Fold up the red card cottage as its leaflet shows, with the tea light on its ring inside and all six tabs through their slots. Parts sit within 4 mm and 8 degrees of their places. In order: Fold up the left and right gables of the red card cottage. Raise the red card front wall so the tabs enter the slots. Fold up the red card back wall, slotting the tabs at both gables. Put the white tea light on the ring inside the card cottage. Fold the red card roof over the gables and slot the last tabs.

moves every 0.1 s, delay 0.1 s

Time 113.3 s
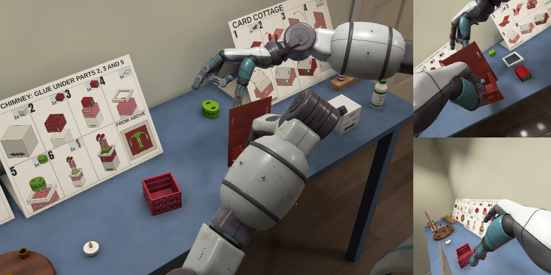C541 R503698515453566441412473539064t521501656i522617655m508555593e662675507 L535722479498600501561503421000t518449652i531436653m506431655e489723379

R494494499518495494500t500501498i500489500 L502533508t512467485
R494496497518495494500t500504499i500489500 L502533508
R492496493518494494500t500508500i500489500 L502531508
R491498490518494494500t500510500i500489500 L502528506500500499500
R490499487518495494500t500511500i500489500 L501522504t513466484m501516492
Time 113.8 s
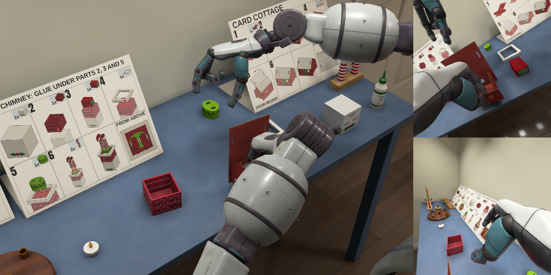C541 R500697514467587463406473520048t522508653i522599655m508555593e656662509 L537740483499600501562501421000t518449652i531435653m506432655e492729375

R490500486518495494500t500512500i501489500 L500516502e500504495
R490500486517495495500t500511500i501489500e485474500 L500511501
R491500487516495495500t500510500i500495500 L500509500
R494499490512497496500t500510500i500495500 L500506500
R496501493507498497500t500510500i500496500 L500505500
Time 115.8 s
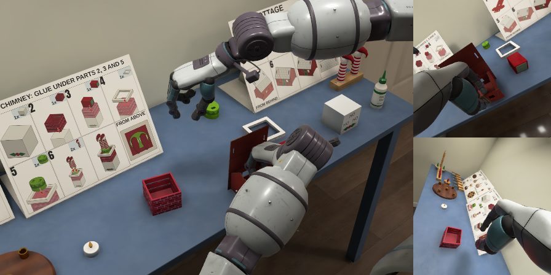C541 R483698494484598506401484495013t521534654i523581654m509555593e632641507 L537746483496600504562506422017t520461653i531424654m505423654e493732371

R484501480505499498500e479490494 L505482490512501509500i499497500
R483501480505498499500e477491493 L507487485513502510500
R481504479505498499500 L509493480514503510500
R477506476505499499500 L509496478516505509500
R474512472504499498500 L509502476515505509500e489507465
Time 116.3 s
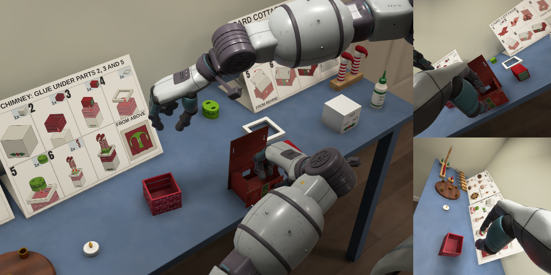C541 R474699484486598515401488491013t521534654i523581654m509555593e620636504 L540738477481594529555535424026t521465653i530419654m505419655e490732364

R470513468503499499500e463500486 L508504476515505510500e490505465
R469513468503499500500e462501484 L507508476516505510500e492506462
R469513468503499500500e462503483 L506511477516505510500e493505458
R470515467503499499500e462505481 L505513477515505509500e495504458
R470513468504499499500e463505479 L504514478515505509500e496502459
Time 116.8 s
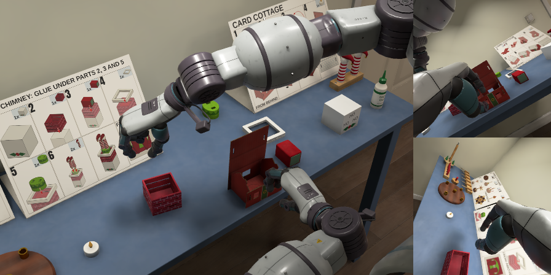C541 R457706467488597520401490488013t521534654i523581655m509555593e600638496 L544740466469577556540564434026t521466653i530419654m505419655e485735345

R470515469e464507479 L504516478515505510500e497502461
R471516469503499500500e466508478 L504515480514505509500e498501466
R473518472e467512478 L503511485511504506500
R474520476e471513479 L501508491507503504500
R475522479 L501505496
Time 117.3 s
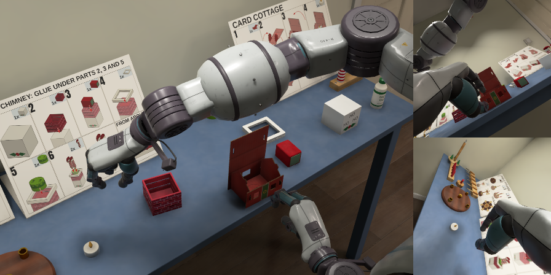C541 R442715451490596524401493487013t521534654i523581655m509555593e580642484 L545745456465556575524583450026t521466653i530419654m505419655e484736327

R476524479e477526481
R478524480e480539483 L500500500500500500500
R479522482e483544483
R484517487e488535486
R490509492e494521491
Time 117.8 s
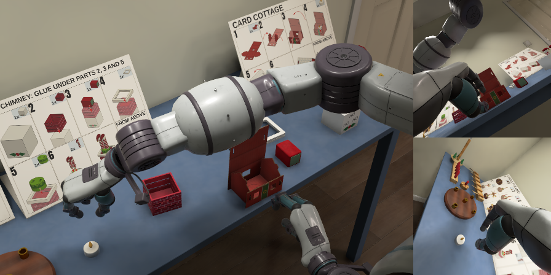C541 R430727440490597524401493487013t521534654i523581655m509555593e568658474 L545746456465555576523584451026t521466653i530419654m505419655e484736325

R497504496e497511496
R500501498
hold
hold
R499504500e500506499
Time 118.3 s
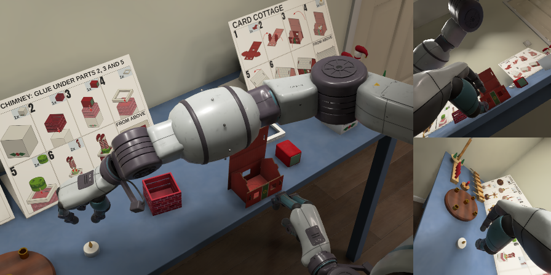C541 R428729438489596524401492487013t521534654i523581655m509555593e566663471 L545746456465555576523584450026t521466653i530419654m505419655e484736325

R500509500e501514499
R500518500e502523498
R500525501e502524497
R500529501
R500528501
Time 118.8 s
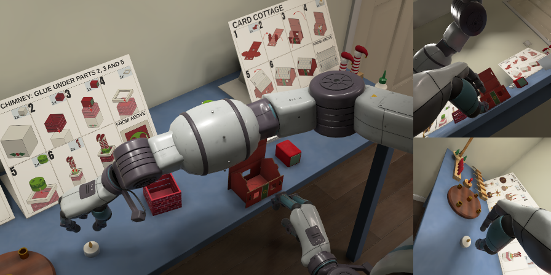C541 R428737439489596524401492487013t521534654i523581655m509555593e567672470 L545746456465555576523584450026t521466653i530419654m505419655e484736325

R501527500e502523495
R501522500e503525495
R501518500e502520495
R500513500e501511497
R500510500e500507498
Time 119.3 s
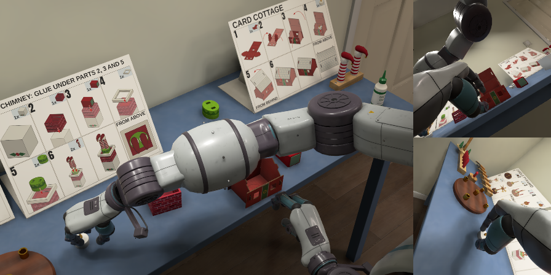C541 R428749439489596524401492487013t521534654i523581655m509555593e568683468 L545746456465555576523584450026t521466653i530419654m505419655e484736325

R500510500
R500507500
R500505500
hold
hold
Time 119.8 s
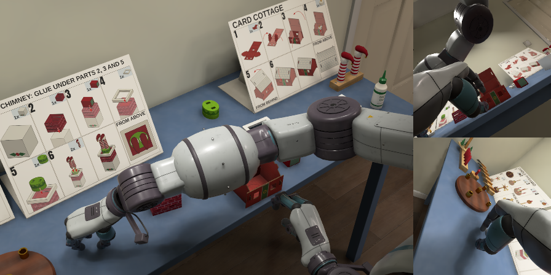C541 R428753439489596524401492487013t521534654i523581655m509555593e568686467 L545746456465555576523584450026t521466653i530419654m505419655e484736325

hold
R500496500
R500491500
R499484501
R498481502
R493484506
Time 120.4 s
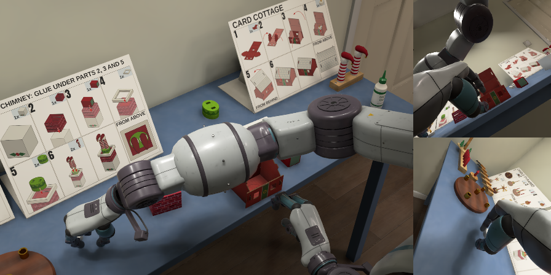C541 R428750439489596524401492487013t521534654i523581655m509555593e568684467 L545746456465555576523584450026t521466653i530419654m505419655e484736325

R487491512
R482496516
R480499518e487493487
R482502515
R486503513
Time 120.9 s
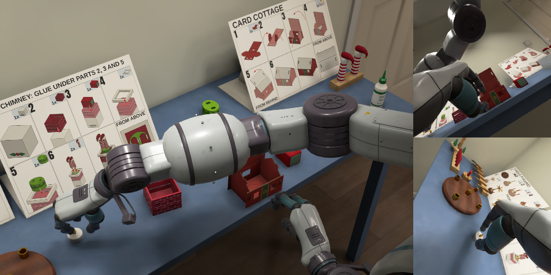C541 R421745445489597524401492487013t521534654i523581655m509555593e563681463 L545746456465555576523584450026t521466653i530419654m505419655e484736325

R493507507
R497509503
R500510500
R500510499
R500510500
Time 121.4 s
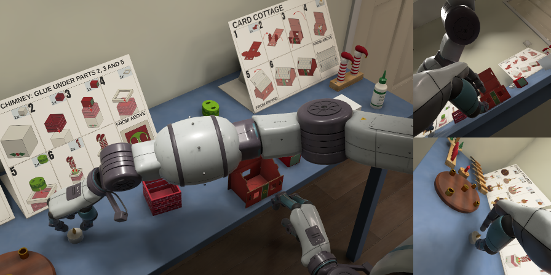C541 R417749449489596524401492487013t521534654i523581655m509555593e560682459 L545746456465555576523584450026t521466653i530419654m505419655e484736325

R500510500
R500508501
R500505500
hold
hold
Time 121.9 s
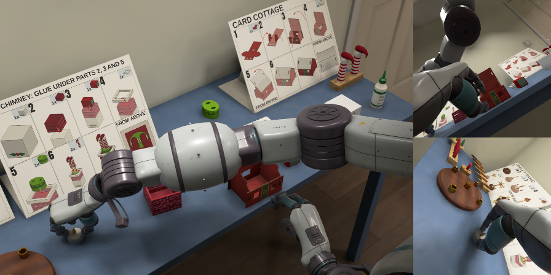C541 R417753449489596524401492487013t521534654i523581654m509555593e560684458 L545746456465555576523584450026t521466653i530419654m505419655e484736325

hold
Ri500501501
hold
Rt501501499
hold
R500500501t500499500i499503500
R500496501t500498500
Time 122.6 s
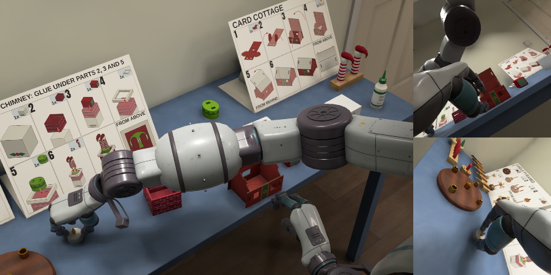C541 R417753449488596524401491486013t521535653i523581655m509555593e560684458 L545746456465555576523584450026t521466653i530419654m505419655e484736325

R499495501
R498496502t500499500
Ri500499499
hold
hold
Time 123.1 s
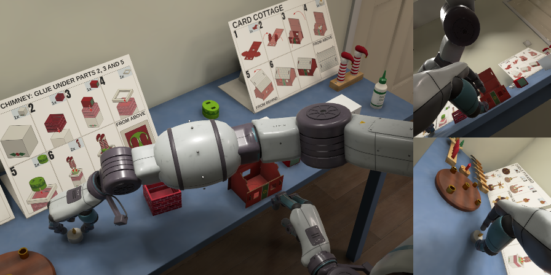C541 R416751449489596524401492487015t521533653i523583654m509555593e560684458 L545746456465555576523584450026t521466653i530419654m505419655e484736325

hold
Rt500501500i500501500
Rt500504500i500498500
R499500500t500505500
Ri500497500
Rt500504500i500497500
Rt500504500
Ri500497500
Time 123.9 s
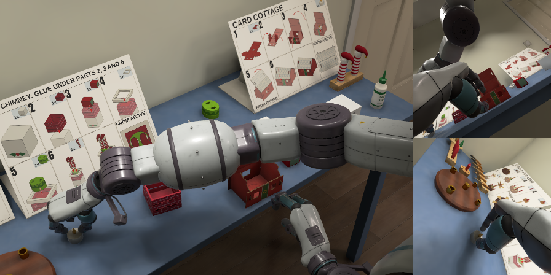C541 R416751449489596524401492487009t521538653i523580654m509555593e560684457 L545746456465555576523584450026t521466653i530419654m505419655e484736325

Rt500504500i500497500
Rt500504500i500497500
Ri500497500
Rt500504500i501497500
Rt500504500i501497500
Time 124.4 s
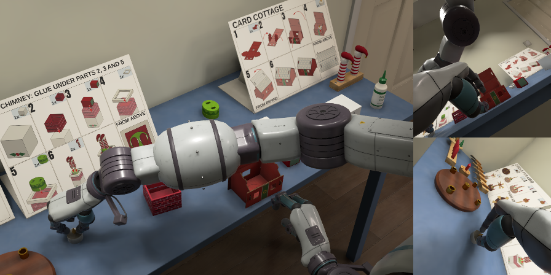C541 R416751449489596524401492487001t522544653i524576655m509555593e560684457 L545746456465555576523584450026t521466653i530419654m505419655e484736325

Ri500497500
Rt500504500i500497500
Rt500501500i500499500
Rt500505498i500496499m500500497
Rt501506497i501495498m500499496
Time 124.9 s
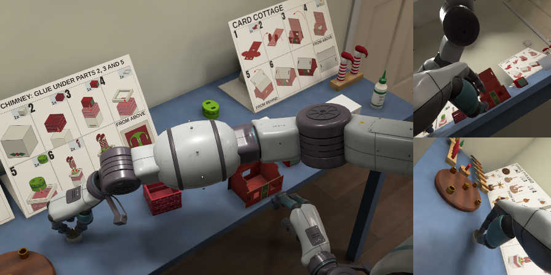C541 R416751449489596524401492487000t522547654i524573655m509555593e560684457 L545746456465555576523584450026t521466653i530419654m505419655e484736325

hold
R500501500t501507498i501494498m500500496
Rm500500496
Rm500500496
R500501500m500500496
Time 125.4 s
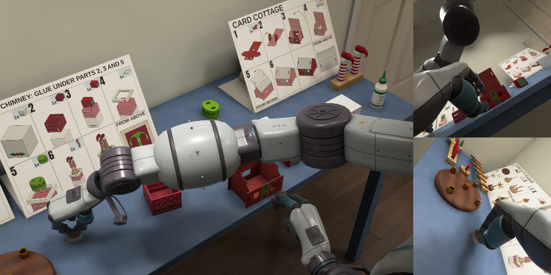C541 R416751449489596524401492487000t521549652i524572654m509554587e560684457 L545746456465555576523584450026t521466653i530419654m505419655e484736325

Rm500500496
hold
Ri501494499m500500496
hold
hold
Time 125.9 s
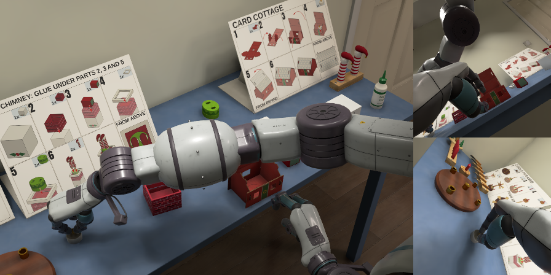C541 R416751449489596524401492487000t521549652i524571655m509554581e560684458 L545746456465555576523584450026t521466653i530419654m505419655e484736325

Rm500502498
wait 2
R500500500 Lt501503500i500497500m500497500
R501498500 Lt501507500i500493500m500493500
R504494500 Lt500510500i500490500m500490500
R510490499e508493514 Lt500511500i500489500m500489500
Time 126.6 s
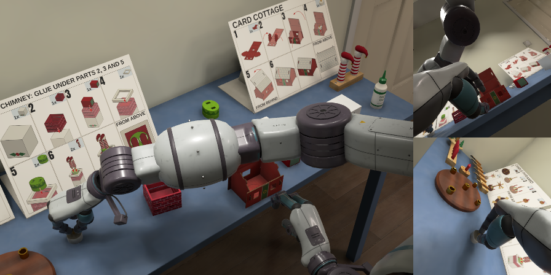C541 R417750449489596524401492487000t521549652i524571655m509556578e560683458 L545746456465555576523584450035t522470653i530414654m505414655e484736325

R520489497e516492523 Lt500511500i500489500m500489500
R531490496 L500500500t500511500i500489500m501489500
R541491497500501499500 L499500500500501499500t500511500i500489500m501489500
R547491498 L498500499499501496500t500512500i500489500m500489500
R548490500e537498535 L496498497499502493500t500512500i500489500m500489500
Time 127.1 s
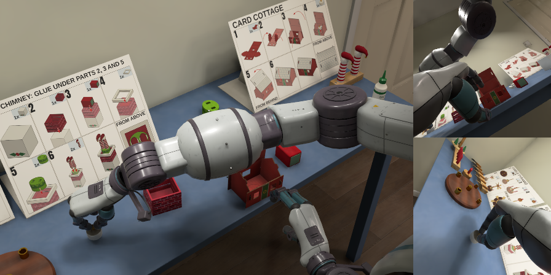C541 R432745448489596525401492487000t521549652i525571655m509556578e571681471 L545746456466555576524583450070t521487653i530397654m506397655e483735324

R549490503e538496533 L493498495498504489500t500512500i500489500m500489500
R549490507499501499500e539495531 L490498494497505486500t500511500i500489500m500489500
R548490510e540494529 L489497493497506483500t500511500i500489500m500489500
R547489512e539494526 L489498493496506482500t500510500i500493501m500490500
R546488514e539493524 L489497493496506483500i500494500
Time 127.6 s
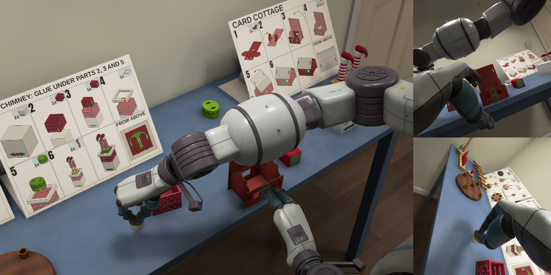C541 R458739451488596525401491488000t521549652i525571655m509556578e592680489 L541745453488565575539573444106t521505653i530378655m506379655e477728317

R545487517e540491522 L488497494497506483500
R544486519500501499500e541490521 L488498493497507482500
R543484521e541488519 L488498493497507482500
R543485521499501498500e542488517 L488499493496506483500
R542484522e543488515 L488498494496506483500
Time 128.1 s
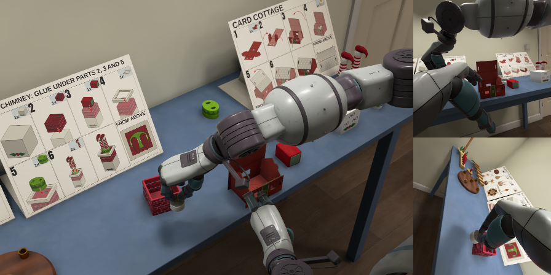C541 R482731461488596525401491489000t521549652i525571655m509556578e615675501 L537744449519569570553553434115t521510653i530374655m506375655e469714305

R542487523500501499500e545489513 L489499494497506482500
R543490524e547490511 L488499494497506482500
R543491525e548490509 L488499494496506483500
R544493525499501499500e549491507 L489500493496507483500
R543495525e550491505 L489500494497507482500
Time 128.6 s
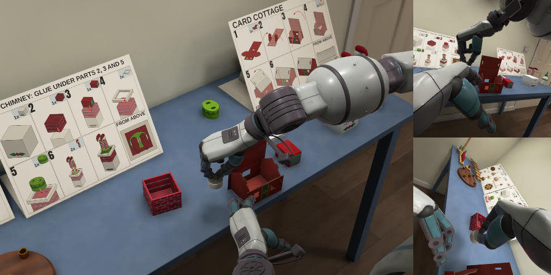C541 R505725473489596526401491490000t521549652i525571655m509556578e640670508 L532743445548563561559529424115t521510653i530374655m506374655e464701296

R543497526 L488500494497506482500
R543499525500501499500 L488501494496506483500
R539500523 L490501495496506485500
R533500520e538492497 L492500496497505487500
R523500514 L494500497498503490500
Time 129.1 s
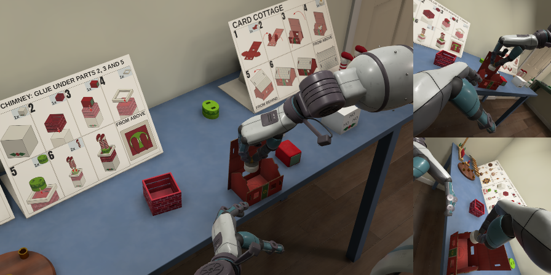C541 R527724486490596525401491492000t521549652i525571655m509556578e667667508 L527743441572547551555506417115t521510653i530374655m506374655e462692290

R514500508 L496501497499502494500
R506501503
L499500500
hold
hold
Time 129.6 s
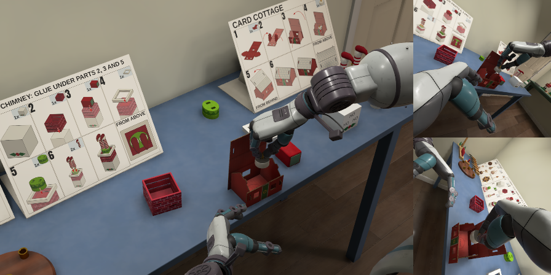C541 R533724489490596525401492492000t521549652i525571655m509556578e675665507 L526743441576542549554500416115t521510653i530374655m506374655e461689290

R499504501 L497500506
R498509502 L494501513
R496518503 L488502524
R494524504 L482502534
R495528504 L479502539500499500500
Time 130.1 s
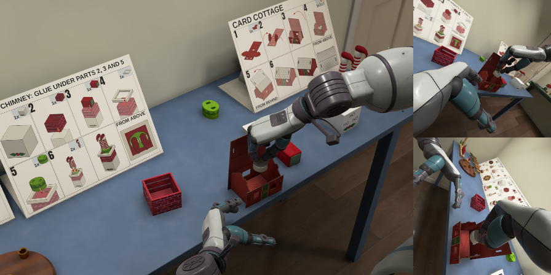C541 R531729490490596525401492492000t521549652i525571655m509556578e674668507 L522743448577542549553500416115t521510653i530374655m506374655e460690295

R496528504e496512499 L479502541
R498527502e497510499 L482502542
R499526501 L485502542
R499524501 L492504539
R500520501 L500505535
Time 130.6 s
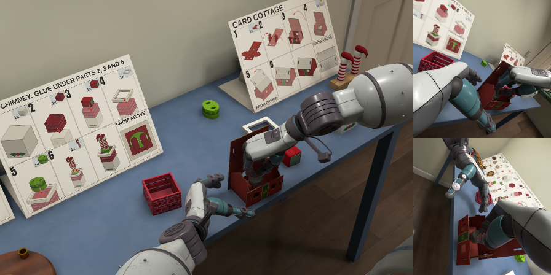C541 R530744491490596525401492492000t521549652i525571655m509556578e672674506 L513744470577542549554500416115t521510653i530374655m506374655e456689316

R500515501 L510508527500498500500
R500510500 L518511520
R501507499 L521512514
R500503499 L520510512e506514516
R500502500 L516509510e505510513
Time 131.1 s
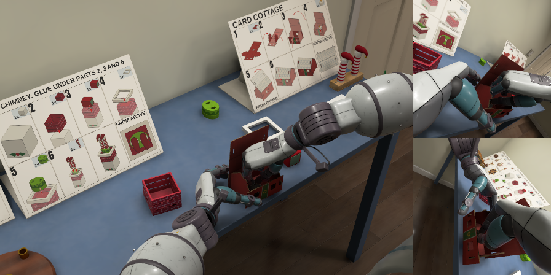C541 R530750491490596525401492492000t521549652i525571655m509556578e671679506 L520750483576542550555500416115t521510653i530374655m506374655e458696330

L512507509e505510509
R500501500 L508505505e504508506
L505503503e502505503
Le501503501
hold
